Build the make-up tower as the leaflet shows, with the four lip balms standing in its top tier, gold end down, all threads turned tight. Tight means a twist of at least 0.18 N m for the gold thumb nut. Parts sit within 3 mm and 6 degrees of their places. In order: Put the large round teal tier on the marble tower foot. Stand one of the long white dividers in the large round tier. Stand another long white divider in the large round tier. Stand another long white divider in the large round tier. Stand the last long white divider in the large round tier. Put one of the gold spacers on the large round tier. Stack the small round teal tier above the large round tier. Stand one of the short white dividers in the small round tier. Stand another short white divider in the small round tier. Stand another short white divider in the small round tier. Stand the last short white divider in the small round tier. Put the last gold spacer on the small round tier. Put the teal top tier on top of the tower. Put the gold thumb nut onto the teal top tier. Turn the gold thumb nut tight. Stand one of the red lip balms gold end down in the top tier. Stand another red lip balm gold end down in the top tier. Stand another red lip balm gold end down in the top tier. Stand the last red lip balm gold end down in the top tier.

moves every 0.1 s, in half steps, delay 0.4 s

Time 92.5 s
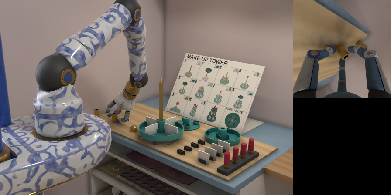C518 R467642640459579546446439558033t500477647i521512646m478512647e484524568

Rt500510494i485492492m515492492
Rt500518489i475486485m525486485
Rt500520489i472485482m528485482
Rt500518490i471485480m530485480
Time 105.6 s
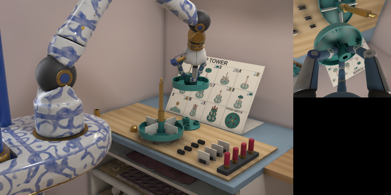C518 R541584594499588548495452588029t500480644i521510645m480510645e475492537

R436510507498504500500
R460522506
R478524502
R492516500500500502500
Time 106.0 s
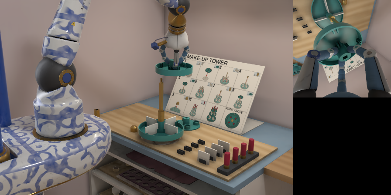C518 R525572596501588547498453588029t500480644i521510645m480510645e460483530

hold
hold
Rt500514493i474490486m526491486
hold
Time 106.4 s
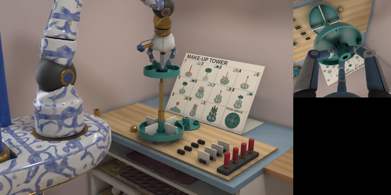C518 R515576598502588547499453588029t500480644i521511645m480510645e456482528

hold
R502508500500498500500
R502518500500498498500
R502524500500498498500
R500524498
R500524498
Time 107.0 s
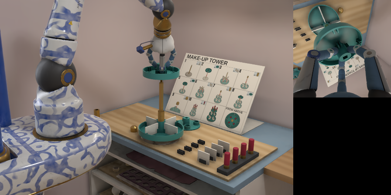C518 R515577598501588547500453588029t500480644i521511645m480510645e456482528

R500524500
R500528500
R500532500
R500548500
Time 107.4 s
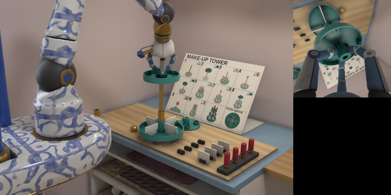C518 R515581598501588547498453588029t500480644i521511645m480510645e458483530

R500564498e526518530
R500578498i473490485m527492486e534524534
R500578500e540526530
R500568498e540524520
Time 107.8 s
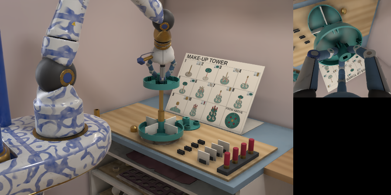C518 R515587598501588547498453588029t500480644i521511645m480510645e460484532

R500552498
R500538500
R498526500
R500514500
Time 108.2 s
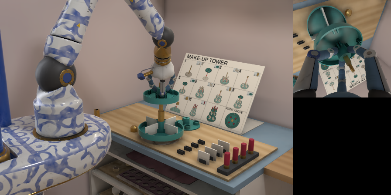C518 R515602598501588547498453588029t500480644i521511645m480511645e467488538

R500504500
hold
hold
hold
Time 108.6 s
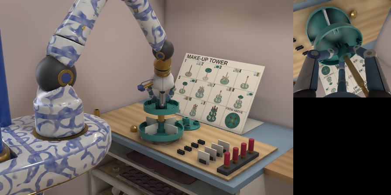C518 R515612598501588547498453588029t500480644i521511645m480511645e473492541

R500502498
R500506500t500510496i479491490m520492490
Rt500503498i492497497m508498497
Rt500499500i501500500m500501500
Rt500499500i501501500m499501500
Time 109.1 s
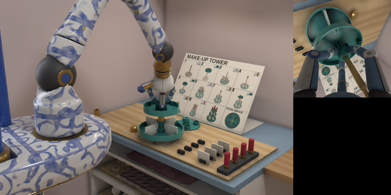C518 R515612598501588547498453588029t500480644i521511645m480511645e474492541

Rt500498500i501501500m499501500
Rt500498500i501501500m499501500
Rt500494500i503502500m496503500
Rt500493501i504504500m495504500
Rt500493502i503503501
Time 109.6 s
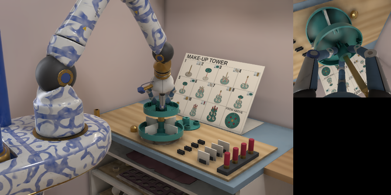C518 R515613598501588547498453588034t500478644i524512646m478512646e474493541

Rm498502501
R500498498498500500500t500497501
R500488490
R504476478498504500500t500502500i497499500m502499500
R512468456494512504500t500508500i492496500m507496500
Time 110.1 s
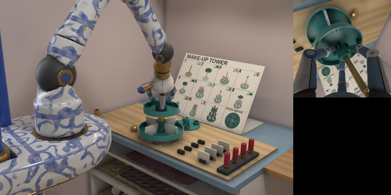C518 R515613598501588547498453588045t500470646i527515646m473515646e474493541

R521468436488520506500t500504500i497499499m503498499
R531478426484526508500t500507498i490494496m510494496
R537492420482530510500t500501500i498499500m502499500
R545506418480530512500t500504501i497498501m502499501
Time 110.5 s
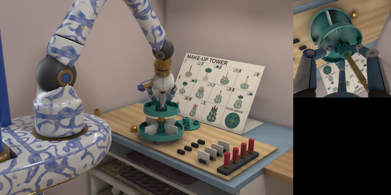C518 R516610595502589545500455589045t500470646i527515647m473515647e472491540

R551514416480530512500m501500502
R557524415482530512500t500504501i497498501m503498501
R561532417484530512500t500509496i488493495m512493495e544532520
R563540423486530514500t500501500i498499500m502499500e554542524
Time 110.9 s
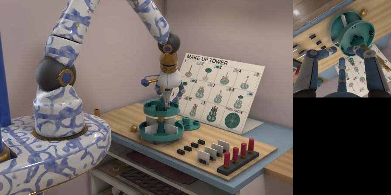C518 R522607579504594535520465592030t500476646i520511645m480511645e468488537

R561546431486530514500e560550527
R559548439486530514500
R555550444486530516500
R550556452488530516500
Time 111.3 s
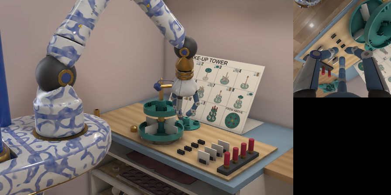C518 R534612561501597523542479588017t500483645i514508645m486508645e475492539

R542560458492526514500
R528552474496518508500
R514538486498510504500
R504520496
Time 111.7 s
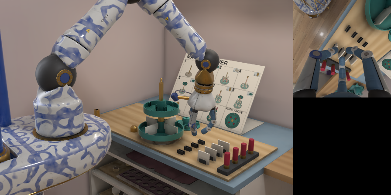C518 R546622548493599514562493578024t500480647i517510647m483510646e488504544

hold
hold
hold
hold
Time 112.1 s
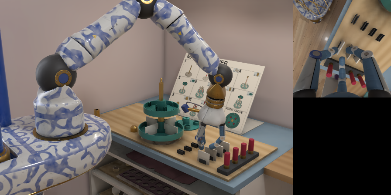C518 R551632543488599512571500571024t500480647i517510647m483510647e498515545

R500514500
R500530500
R500536500
R500532500
R498518500500500500500
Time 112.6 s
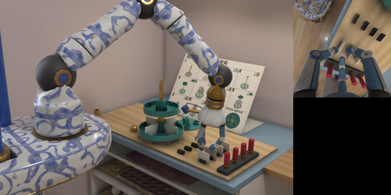C518 R551633543489599512571499571024t500480647i517510647m483510647e498516545

hold
R500500498
Rt500506500i496497500m504497500
hold
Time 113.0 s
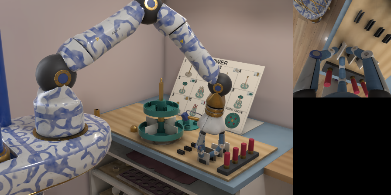C518 R551640543489599512571500571024t500480647i517510647m483510647e501520545

Rt500506500i495497500m504497500
Rt500506500i495498500m505497500
Rt500506500i495498500m505498500
Rt500506500i495497500m505498500
Rt500501500i495497500m501499500
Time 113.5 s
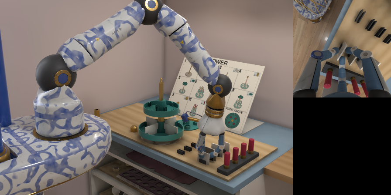C518 R551640543489599512571500571018t500484647i515508647m485508647e501520545

Rt500500499i494496499
Rt500504498i497498498m502498498
Rt500514493i488492491m514491491
Rt500524487i478486482m525485482
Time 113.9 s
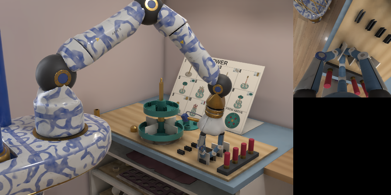C518 R551640543489599512571500571008t500489648i510507647m490507647e501520545

Rt500529481i471481473m530481474
R500492502i473481475m527482476
R500478502t500527482
R498460506m526482477e480478508
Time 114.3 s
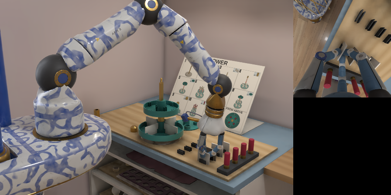C518 R551640543489599512571500571004t500490647i506506647m492506646e501520545

R494442514
R484432530
R474424548
R465424562
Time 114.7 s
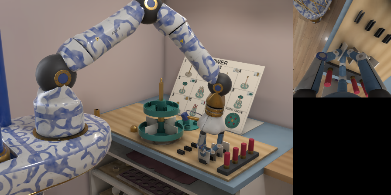C518 R550638543489599512570500571000t500491647i505505646m494505645e500519545

R461426570i474480475m525481477
R461430570
R461432572
R459436576e444472515
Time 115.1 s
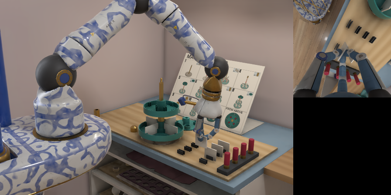C518 R548625549489599512571499571000t500492647i505505646m494505645e492510547

R457442578e446478518
R455454582i475479475
R453470586
R455488580
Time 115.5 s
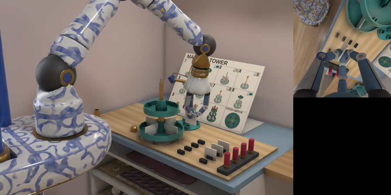C518 R540610563489599512571499571000t500491647i505505646m494505645e480501550

R461508566
R474522546
R486526526i475479476m524480478
R496522510
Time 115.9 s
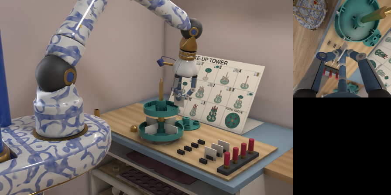C518 R530600580489599512571499571000t500491647i505505646m494505645e469498553

hold
hold
hold
hold
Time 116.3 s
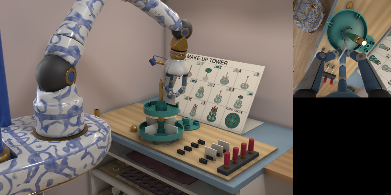C518 R525603591489599512571500571000t500491647i505505646m494505645e467499557

Rt500528481i476478476
hold
hold
R496506502498500502500
R494512504
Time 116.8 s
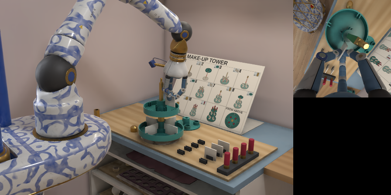C518 R524605591489599512571499571000t500491647i505505646m494505645e467500558

R496512504498498502500
R500508500i477478477m523480479
R500508498
R500510498
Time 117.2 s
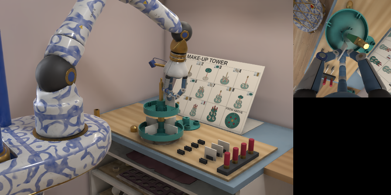C518 R524605591488599512571500571000t500491647i505505646m494505645e467500558

R500510500
R500510500
R500508500
hold
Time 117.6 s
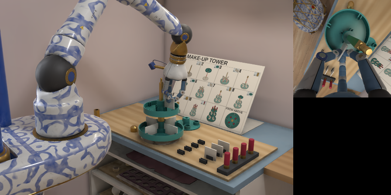C518 R524607592487599511570501571000t500491647i505505646m494505645e468501559

hold
hold
R500504500t500528480i478477478m522480480
R500508500
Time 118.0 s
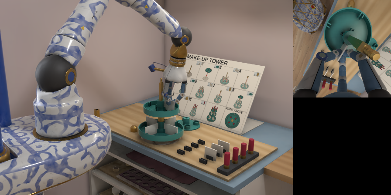C518 R524609592487599511570501571000t500491647i505505646m494505645e469502560

R500512500
R500510498t500522486i481486485m517484486
R500506498t500508496i494493496m506494496
Rt500499500i501500500m499500500
Rt500499500i501500500m499500500
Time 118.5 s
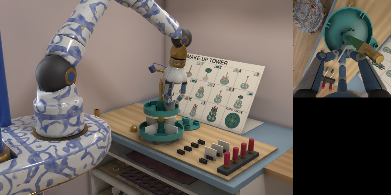C518 R524610592487599511570501571000t500491647i505505646m494505645e469503560

Rt500499499i502501499m499501499
Rt500499499i502501499m498501499
Rt500495499i506502500m495502500
Ri507502501m493503501
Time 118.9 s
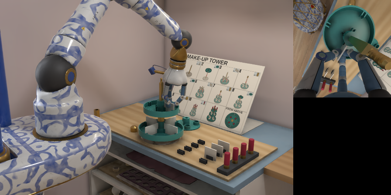C518 R524612591487599511570501571002t500490647i506505646m493505646e470503560

Rt500496500m494502501
Rt500499500m497501501
R502498500i501500500
R502484498
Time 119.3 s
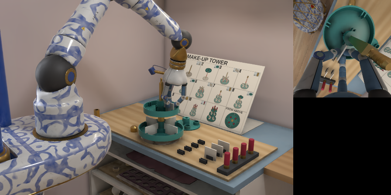C518 R524612591487599511570501571010t500486646i510507646m490507645e470503560

R506468494t500497500i503501500m497501500
R514458484498500498500t500496500i503502500e488486492
R526458474496500496500i503502500
R544474458494500494500
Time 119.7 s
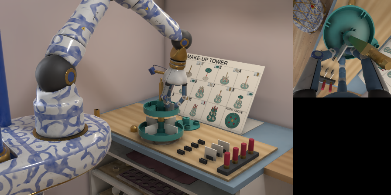C518 R524612591487599511570501571017t500483646i514508647m486509646e470503560

R561494441492500492500
R569514431490500490500
R571530427490500488500
R569542427490500488500
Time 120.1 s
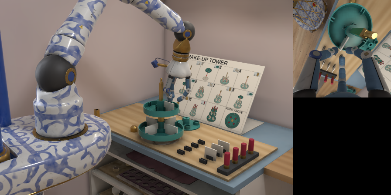C518 R528603587490599509570501571023t500480646i517510646m483510646e468501558

R565552425488500488500
R553562426486500484500e530534512
R541570428484502482500e522536520
R533576438484502482500e520540522
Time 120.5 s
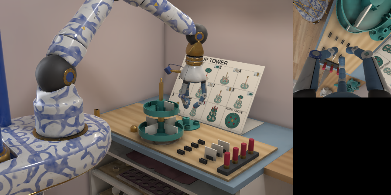C518 R542607573496600503570501571024t500480646i517510647m483510646e474503557

R526574452486500484500e522542520
R516562470492500488500e516534516
R506542488496500494500
R500522496
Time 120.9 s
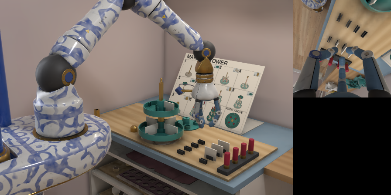C518 R553620558506600493571501571024t500480646i517510647m483510646e482510559

hold
hold
hold
hold
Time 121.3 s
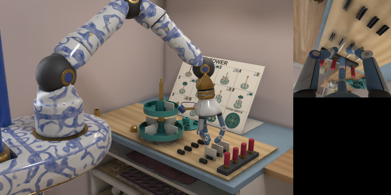C518 R556632552513598487571500571024t500480646i517510647m483510646e486517562

R500514500
R498530500500498500500
R500536500
R500532500
R500520500
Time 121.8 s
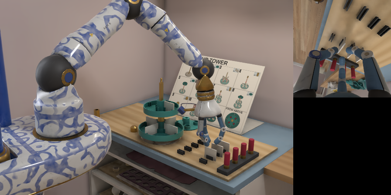C518 R556632552513598487571500571024t500480646i517510647m483510646e486518562

hold
hold
Rt500503500i498499500m502499500
Rt500505500i496497500m504498500
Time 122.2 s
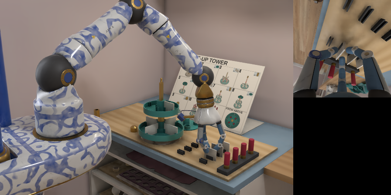C518 R556640552513598487570500571024t500480646i517510647m483510646e488521562

hold
Rt500505500i496497500m504498500
Rt500505500i495498500m504498500
Rt500505500i495498500m504498500
Rt500505500i495498500m504497500
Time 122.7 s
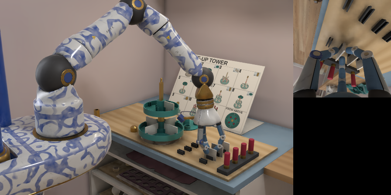C518 R556640552513598488570500571021t500482646i516509647m484509646e489522562

Rt500501500i495497500m504497500
Rt500499500i500499500m505497500
Rm505497499
Ri501500499m505496499
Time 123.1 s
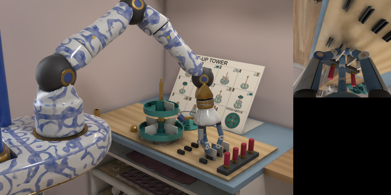C518 R556640552513598488570500571010t500488647i511507647m489507647e489522562

Rt500512495i486492492m512493492
Rt500521488i475485482m522487482
Rt500528482i468481473m529483473
R500496500m528483473
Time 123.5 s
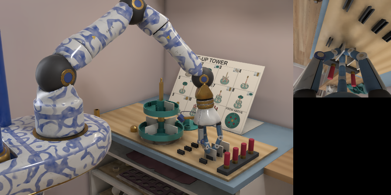C518 R556640552513598488570500571006t500487647i509506647m492505647e489522562

R500484500t500525483
R500468502
R498450514i471483474
R496438532t500525484
